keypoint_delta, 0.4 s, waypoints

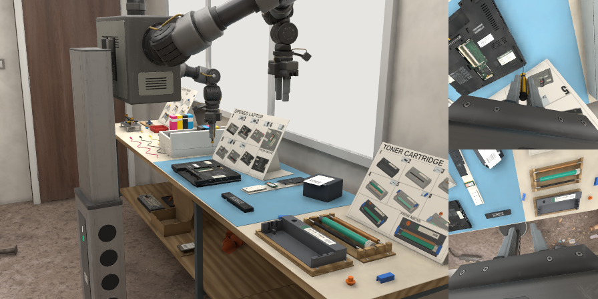R 195 216 1612, 0 100 0, 48 0 -88, 30. L -58 500 2319, 0 100 0, 26 0 97, 14. Base. Camera 1457, 0 24 97, 100 0 0

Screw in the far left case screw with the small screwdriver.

R500500500 L501501502477499483520499516 B500500500
